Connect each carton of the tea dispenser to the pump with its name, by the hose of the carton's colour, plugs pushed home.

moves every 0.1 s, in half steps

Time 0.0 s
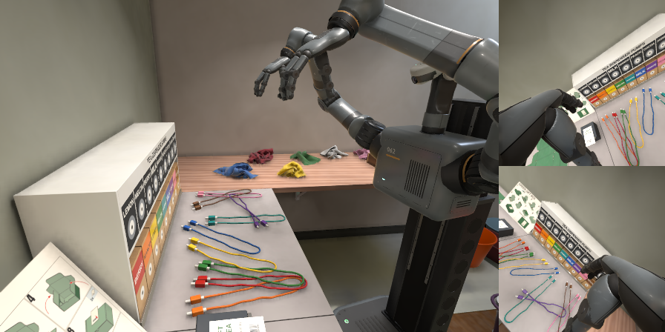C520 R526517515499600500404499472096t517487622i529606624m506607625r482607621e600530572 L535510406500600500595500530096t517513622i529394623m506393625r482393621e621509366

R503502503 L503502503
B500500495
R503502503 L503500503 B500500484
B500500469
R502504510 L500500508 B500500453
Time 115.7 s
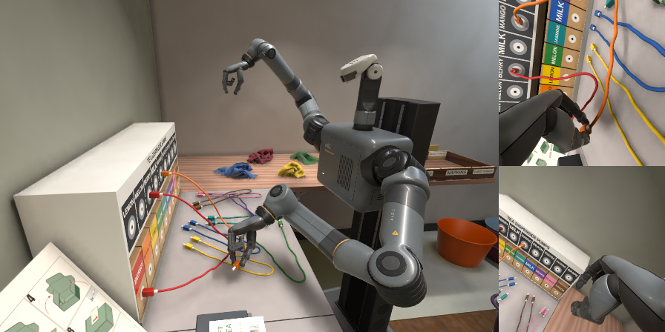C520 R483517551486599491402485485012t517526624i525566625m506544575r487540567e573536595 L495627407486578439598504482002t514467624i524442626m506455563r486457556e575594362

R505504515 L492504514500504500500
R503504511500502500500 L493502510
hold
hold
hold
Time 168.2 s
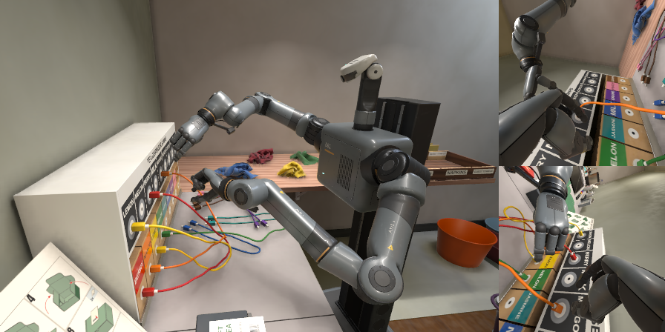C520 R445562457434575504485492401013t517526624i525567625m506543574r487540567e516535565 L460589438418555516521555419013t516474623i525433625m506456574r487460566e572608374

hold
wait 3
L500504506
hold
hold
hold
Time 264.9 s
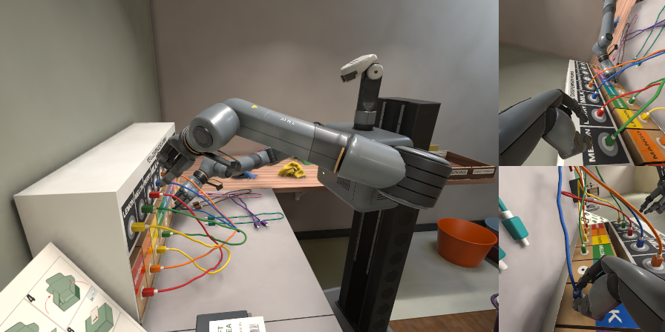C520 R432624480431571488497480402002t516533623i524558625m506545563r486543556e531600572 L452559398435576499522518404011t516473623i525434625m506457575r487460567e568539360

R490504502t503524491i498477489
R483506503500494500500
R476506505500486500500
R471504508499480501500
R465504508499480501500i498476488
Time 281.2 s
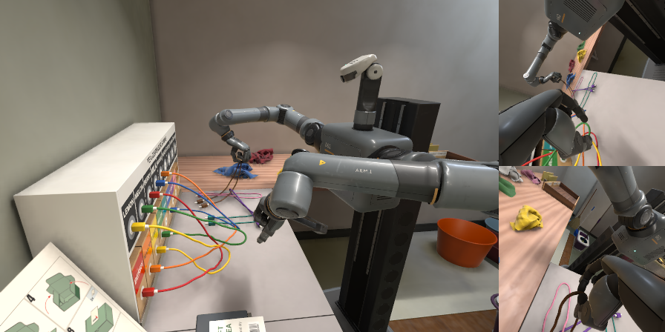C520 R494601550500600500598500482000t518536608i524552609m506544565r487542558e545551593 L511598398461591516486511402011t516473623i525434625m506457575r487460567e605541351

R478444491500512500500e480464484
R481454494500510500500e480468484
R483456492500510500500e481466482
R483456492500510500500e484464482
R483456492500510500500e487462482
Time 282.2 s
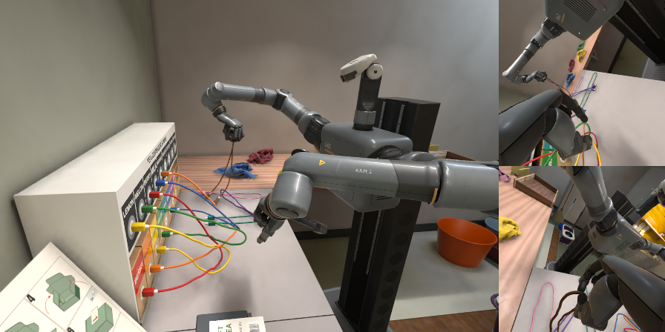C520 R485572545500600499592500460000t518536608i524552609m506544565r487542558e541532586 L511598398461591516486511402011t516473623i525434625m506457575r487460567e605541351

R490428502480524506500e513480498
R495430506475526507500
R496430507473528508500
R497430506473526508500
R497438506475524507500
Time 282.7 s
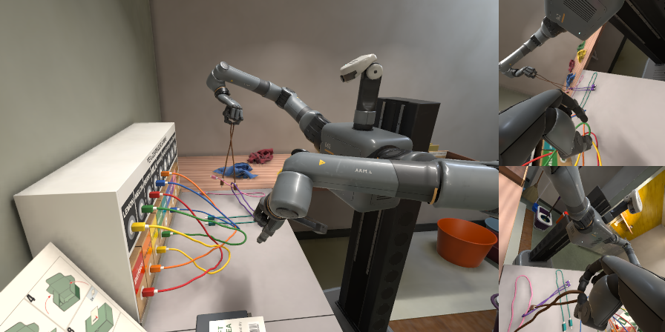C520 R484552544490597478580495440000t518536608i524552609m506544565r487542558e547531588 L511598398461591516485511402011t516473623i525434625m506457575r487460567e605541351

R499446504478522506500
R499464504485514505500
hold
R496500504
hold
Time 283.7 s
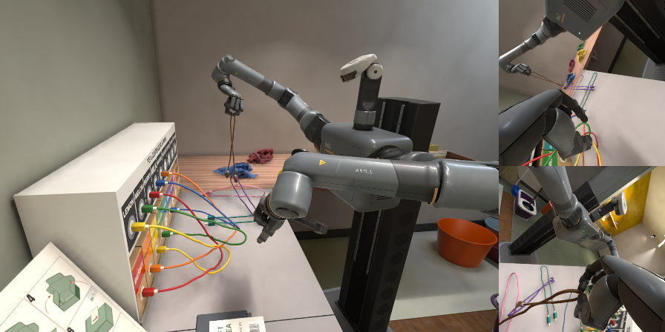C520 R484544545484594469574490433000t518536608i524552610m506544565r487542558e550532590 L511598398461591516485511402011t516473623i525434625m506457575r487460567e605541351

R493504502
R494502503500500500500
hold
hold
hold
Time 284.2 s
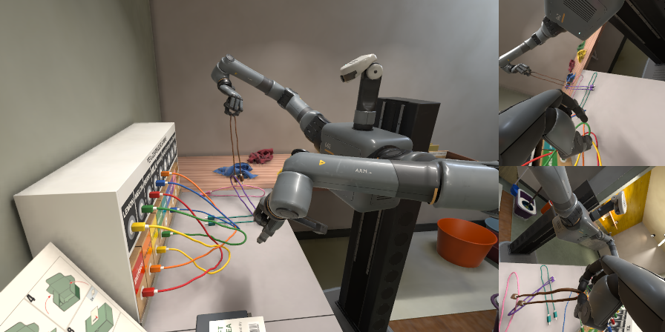C520 R484544544484594469573490433000t518536608i524552610m506544565r487542558e550532590 L511598398461591516485511402011t516473623i525434625m506457575r487460567e605541351

hold
hold
hold
hold
hold
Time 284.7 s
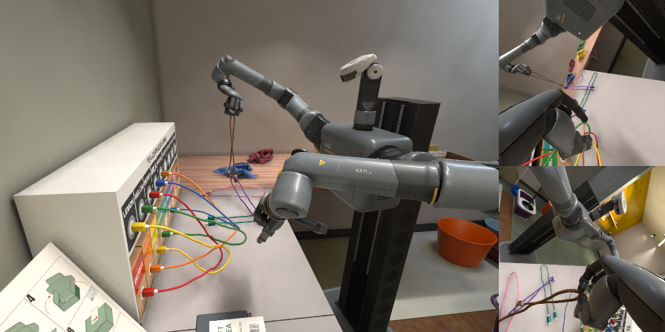C520 R484544544484594469573490433000t518536608i524552610m506544565r487542558e550532590 L511598398461591516485511402011t516473623i525434625m506457575r487460567e605541351

hold
hold
hold
hold
hold
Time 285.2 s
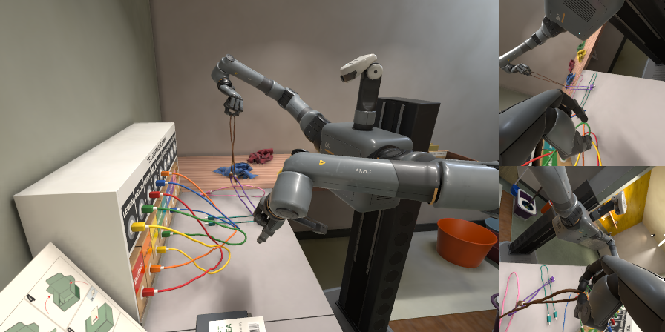C520 R484544544484594469573490433000t518536608i524552610m506544565r487542558e550532590 L511598398461591516485511402011t516473623i525434625m506457575r487460567e605541351

hold
hold
hold
hold
hold
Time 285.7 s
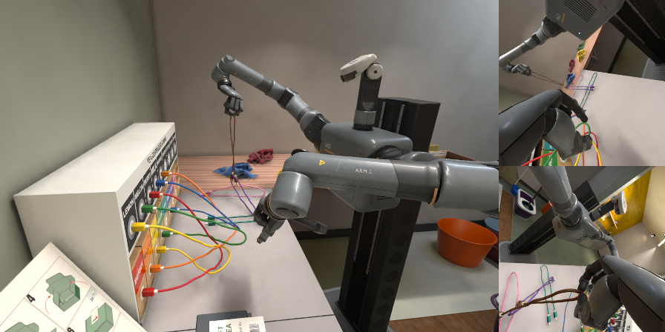C520 R484544544484594469573490433000t518536608i524552610m506544565r487542558e550532590 L511598398461591516485511402011t516473623i525434625m506457575r487460567e605541351

hold
hold
hold
hold
hold
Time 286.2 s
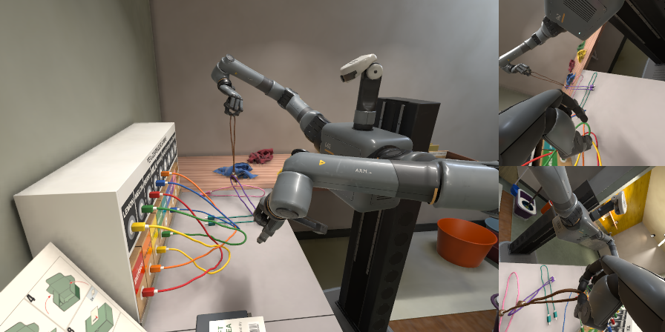C520 R484544544484594469573490433000t518536608i524552610m506544565r487542558e550532590 L511598398461591516485511402011t516473623i525434625m506457575r487460567e605541351

hold
hold
hold
hold
hold
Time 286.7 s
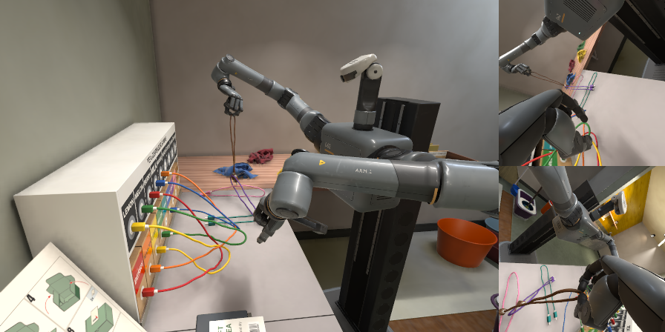C520 R484544544484594469573490433000t518536608i524552610m506544565r487542558e550532590 L511598398461591516485511402011t516473623i525434625m506457575r487460567e605541351

hold
hold
hold
hold
R504514498
R511524494
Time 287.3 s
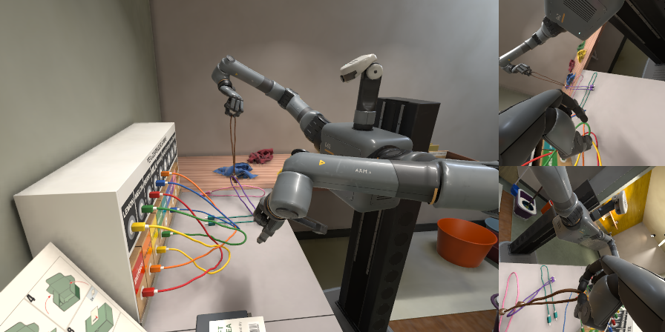C520 R484545544484594469573490433000t518536608i524552610m506544565r487542558e550532590 L511598398461591516485511402011t516473623i525434625m506457575r487460567e605541351

R517534491
R521538489
R528538485
R535532480
R540522477
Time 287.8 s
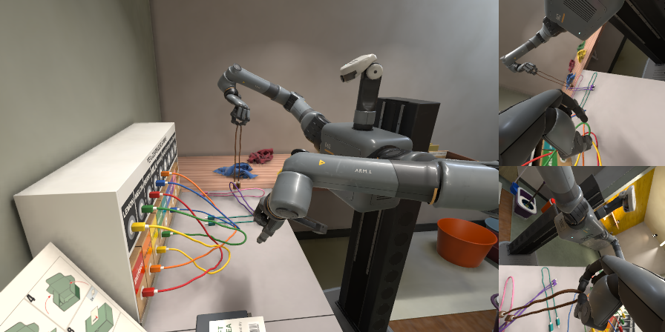C520 R492554539484594470573491432000t518536608i524552610m506544565r487542558e557537594 L511598398461591516485511402011t516473623i525434625m506457575r487460567e605541351

R543512477
R545502479
R543494477
R540486475
R537480472
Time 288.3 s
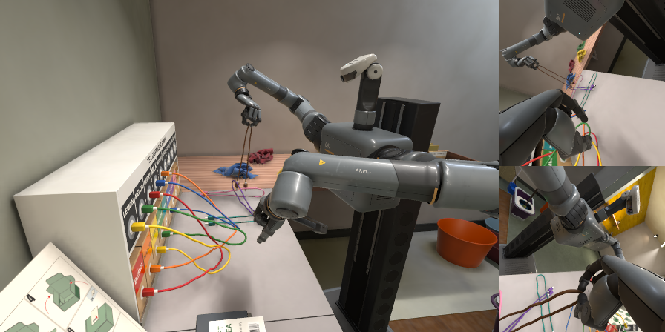C520 R504553532484594470573491432000t518536608i524552610m506544565r487542558e565541596 L511598398461591516485511402011t516473623i525434625m506457575r487460567e605541351

R532476472e490502499
R529470472e483498498
R526470475e477494495
R520476478e474494495
R512486487e477494495
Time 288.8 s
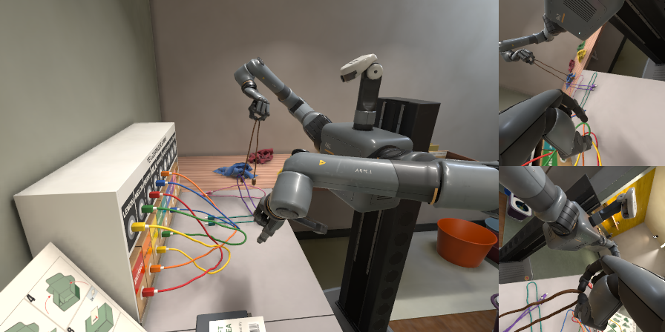C520 R511546525484594470573491432000t518536608i524552610m506544565r487542558e565544597 L511598398461591516485511402011t516473623i525434625m506457575r487460567e605541351

hold
hold
hold
hold
hold
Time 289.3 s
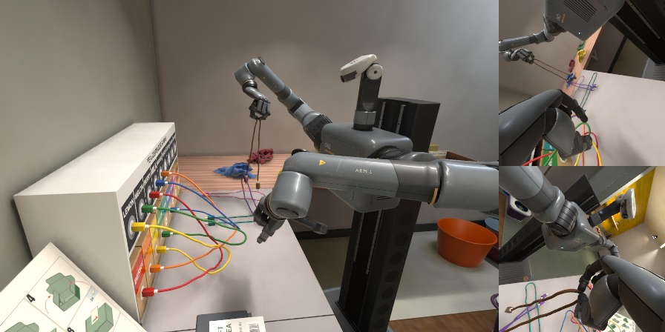C520 R512545524484594469573491432000t518536608i524552610m506544565r487542558e564544597 L511598398461591516485511402011t516473623i525434625m506457575r487460567e605541351

hold
hold
hold
hold
hold
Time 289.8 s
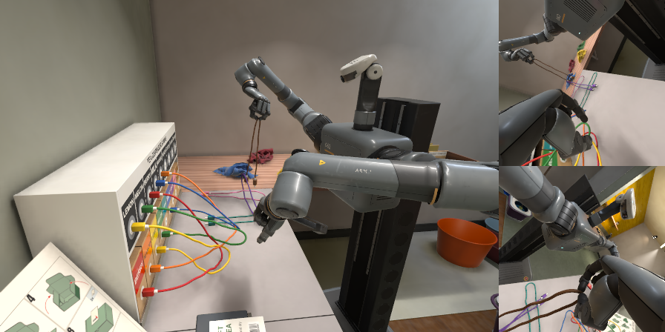C520 R512545524484594469573491432000t518536608i524552610m506544565r487542558e564544597 L511598398461591516485511402011t516473623i525434625m506457575r487460567e605541351

hold
hold
hold
hold
hold
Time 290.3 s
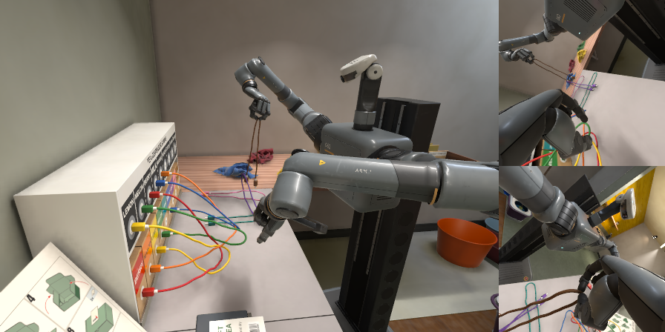C520 R512545524484594469573491432000t518536608i524552610m506544565r487542558e564544597 L511598398461591516485511402011t516473623i525434625m506457575r487460567e605541351

hold
hold
hold
hold
hold
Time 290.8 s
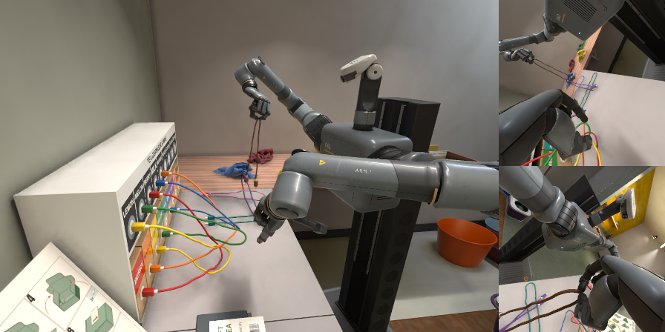C520 R512545524484594469573491432000t518536608i524552610m506544565r487542558e564544597 L511598398461591516485511402011t516473623i525434625m506457575r487460567e605541351

hold
hold
hold
hold
hold
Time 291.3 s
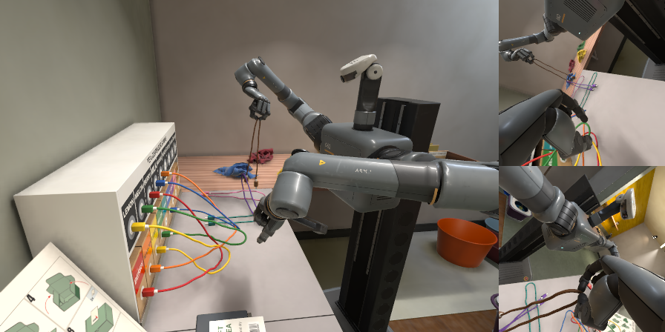C520 R512545524484594469573491432000t518536608i524552610m506544565r487542558e564544597 L511598398461591516485511402011t516473623i525434625m506457575r487460567e605541351

hold
hold
R496504516500512500500
R495506531500524500500
R494510541500532500500
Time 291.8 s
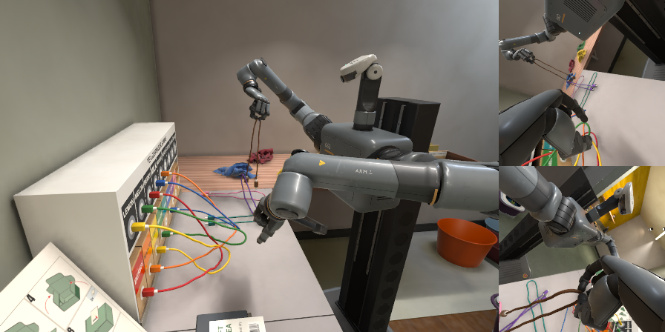C520 R512546527481594471567491426000t518536608i524552610m506544565r487542558e567547597 L511598398461591516486511402011t516473623i525434625m506457575r487460567e605541351

R493510546500536500500
R492510547500538500500
R492510547500538500500
R492508547500538500500e520526502
R490506546500538500500
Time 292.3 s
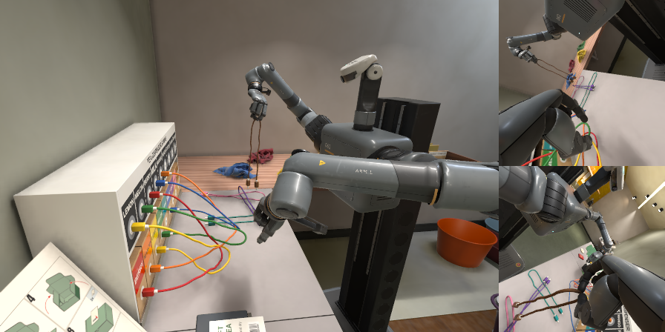C520 R510548540472594480535490407000t518536608i524552610m506544565r487542558e577556598 L511598398461591516485511402011t516473623i525434625m506457575r487460567e605542351

R490506546500538500500
R489504547501538499500
R489502547501538501500
R489502547501538501500
R489502547500538500500
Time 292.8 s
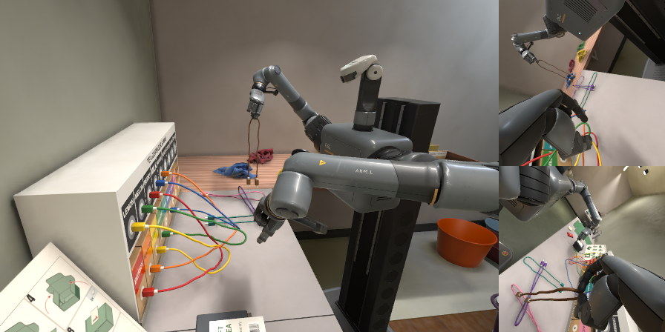C520 R507548552467594491500491400000t518536608i524552610m506544565r487542558e585561597 L511598398461591516485511402011t516473623i525434625m506457575r487460567e605542351

R490502543500534500500
R494502527500522500500
hold
R497500503
hold
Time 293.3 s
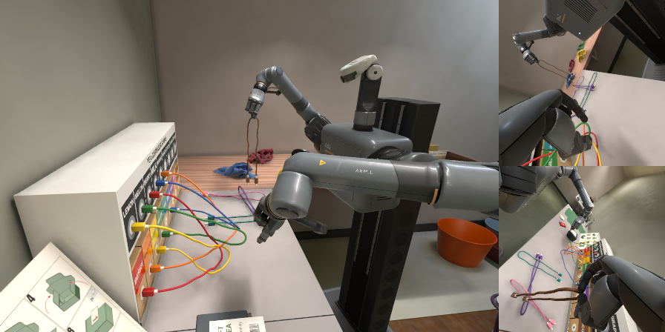C520 R506548557466594496486490401000t518536608i524552610m506544565r487542558e589563597 L511598398461591516485511402011t516473623i525434625m506457575r487460567e605542351

hold
hold
hold
hold
hold
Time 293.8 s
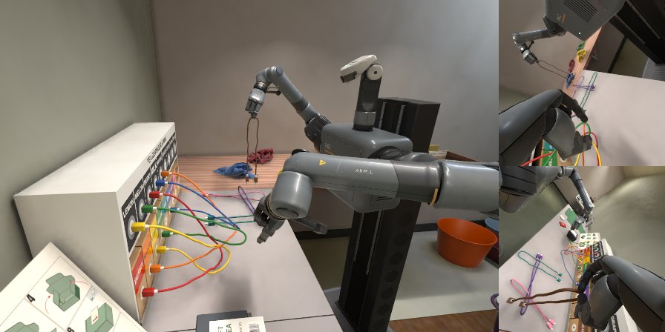C520 R506548557466594496487490401000t518536608i524552610m506544565r487542558e589563597 L511598398461591516485511402011t516473623i525434625m506457575r487460567e605542351

hold
hold
hold
hold
hold
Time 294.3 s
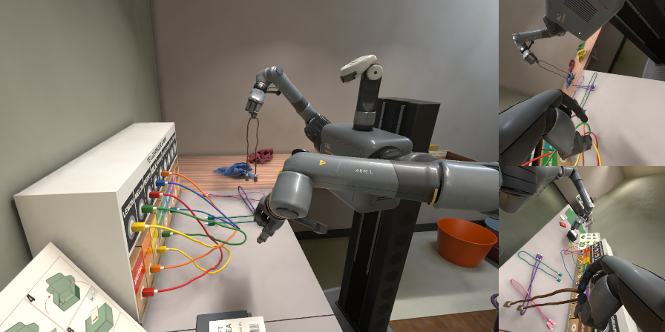C520 R506548557466594496487490401000t518536608i524552610m506544565r487542558e589563597 L511598398461591516485511402011t516473623i525434625m506457575r487460567e605542351

hold
hold
hold
hold
hold
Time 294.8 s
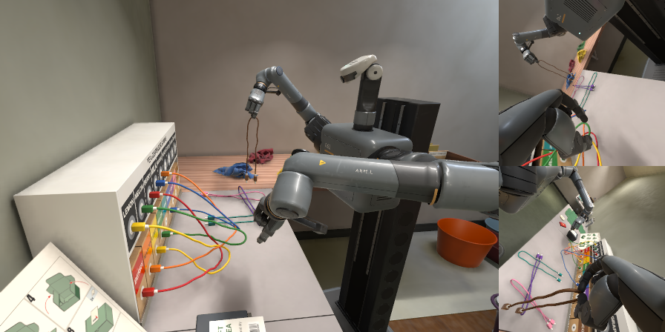C520 R506548557466594496487490401000t518536608i524552610m506544565r487542558e589563597 L511598398461591516485511402011t516473623i525434625m506457575r487460567e605542351

hold
hold
hold
hold
hold
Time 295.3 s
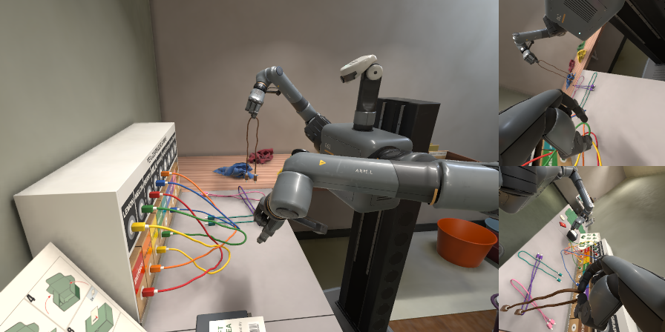C520 R506548557466594496487490401000t518536608i524552610m506544565r487542558e589563597 L511598398461591516485511402011t516473623i525434625m506457575r487460567e605542351

hold
hold
hold
hold
hold
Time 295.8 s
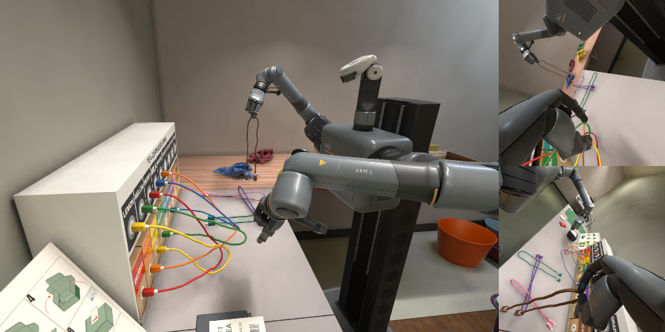C520 R506548557466594496487490401000t518536608i524552610m506544565r487542558e589563597 L511598398461591516485511402011t516473623i525434625m506457575r487460567e605542351

hold
hold
R508494488500494500500 L494486483
R520486472500488500500 L490468464
R529478454500482500500 L487456447
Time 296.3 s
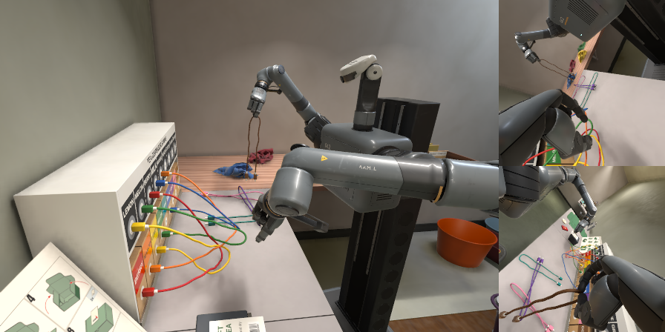C520 R508547554466594494491491401000t518536608i524552610m506544565r487542558e588562597 L510594394461591516485511402011t516473623i525434625m506457575r487460567e606541351

R533474441500478500500e466486507 L487454441
R527478424500482500500e461478507 L486452438
R514486412499488499500e458466507 L485450440
R504494405499492499500e454456506 L485450440
R498498402499494499500 L485450440
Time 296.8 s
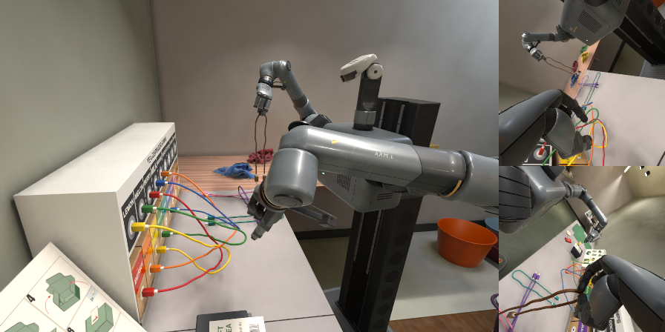C520 R514541529467594490505491401000t518536608i524552610m506544565r487542558e581559598 L507579375461591516485512402011t516473623i525434625m506457575r487460567e604540351

R494502401499496499500 L485450440
R492504403499496501500 L485450440
R491502401499496501500 L487452441
R489502403497496500500 L487454447
R488506404497496500500 L490462455
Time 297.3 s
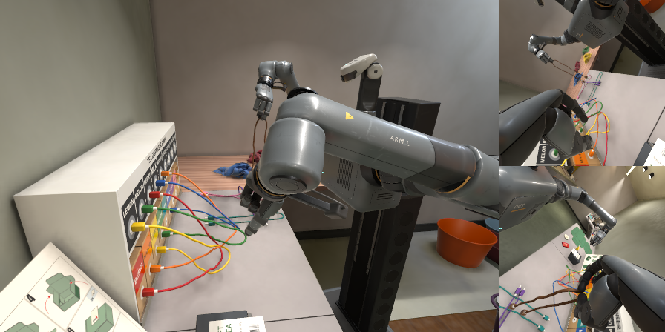C520 R513541505468594489508491401000t518536608i524552609m506544565r487542558e570545597 L504567361461590517485512402011t516473623i525434625m506457575r487460567e598540351

R485510404 L492472468
R480516405499498501500 L494486483
R474520408
R470524409
R470528409 L499500504
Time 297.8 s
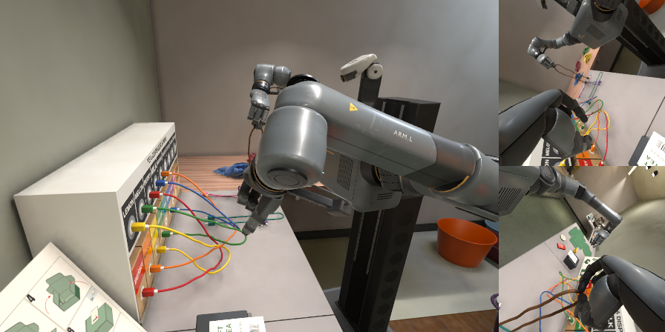C520 R508545479468594489510491401000t518536608i524552609m506544565r487542558e553530590 L503563356461591516485512402011t516473623i525434625m506457575r487460567e594540352

R478536412e411432425
R490544414e419438422
R506554421e428446422
R520560426
R529560428499500499500
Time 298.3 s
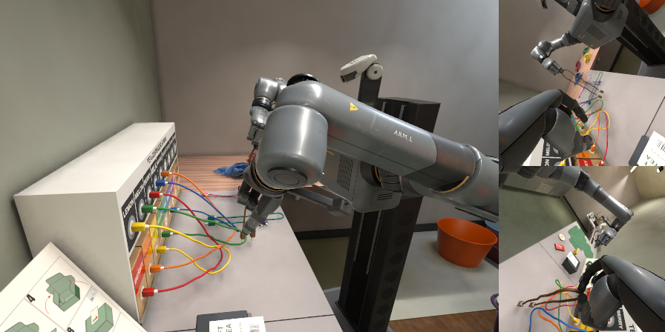C520 R509559453468594488510491401000t518536608i524552609m506544565r487542558e538520577 L503563356461591516486511402011t516473623i525434625m506457575r487460567e594541352

R531558428500500497500
R533554427501500496500
R534552422501500493500e440452376
R533550421501500493500 L500502503
R533548421501500493500
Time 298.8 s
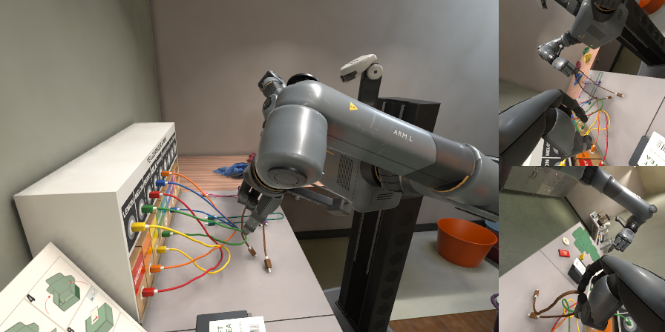C520 R519572432474596491510493401000t518536608i524552609m506544565r487542558e525513557 L503563356461591516486511402011t516473623i525434625m506457575r487460567e594540352

R533548421501500490500
R531550422501500490500e462488356
R530558427501500493500e470498360
R526568434501500493500e471514364
R521582445501500493500e470532377
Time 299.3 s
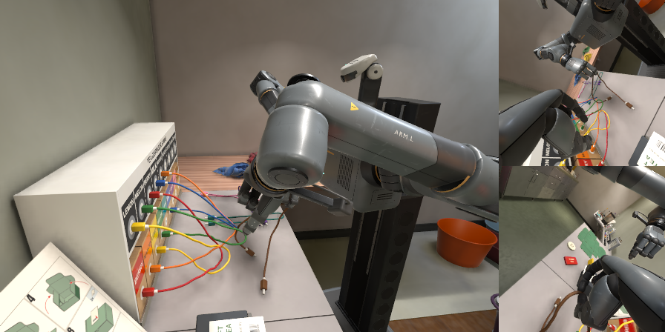C520 R527586414481598494509495401000t518536608i524552609m506544565r487542558e516513532 L503563356461591516486511402011t516473623i525434625m506457575r487460567e594540352

R517588456501500493500
R514594461501500493500
R513594463501500493500
R513596463501500493500
R514596461501500493500e491572404
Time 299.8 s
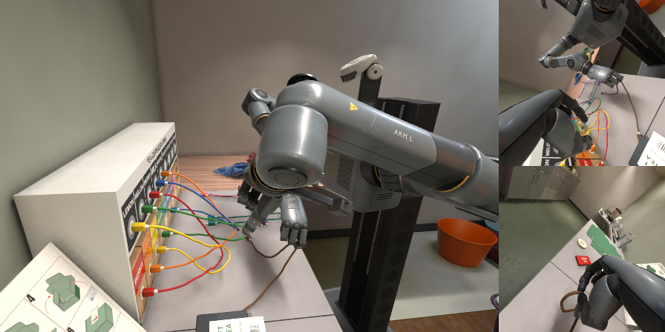C520 R533612401489599496509497400000t518536608i524552609m506544565r487542558e508528513 L503563356461591516486511402011t516473623i525434625m506457575r487460567e594540352

R516596463500500494500e499576404
R514594464500500494500e507576408
R513590466501500493500
R513584468501500493500
R510570474
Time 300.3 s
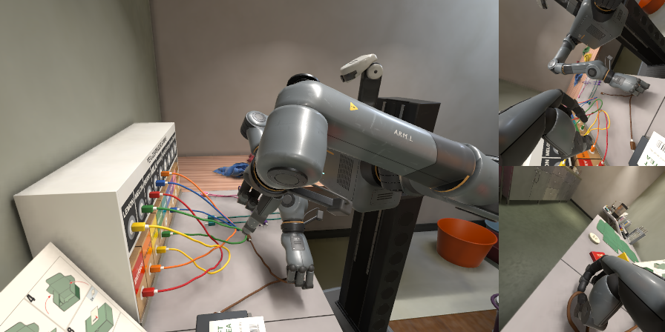C520 R537635391495600498509499400000t518536608i524552609m506544565r487542558e506547499 L503563356461591516486511402011t516473623i525434625m506457575r487460567e594540352

R509554481500500497500
R504530493
R500512500
hold
hold
hold
